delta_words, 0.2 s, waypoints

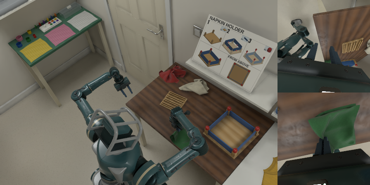R 52 1559 874, 2 100 -3, 67 -4 -74, 3. L -288 1467 1150, 33 91 -26, 89 -20 41, 40. Base. Camera 2369, -11 78 61, 99 14 0

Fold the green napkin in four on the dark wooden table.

R right 3 up 17 near 3 tipaway 1 tipleft 1 open 1 L right 0 B500500500
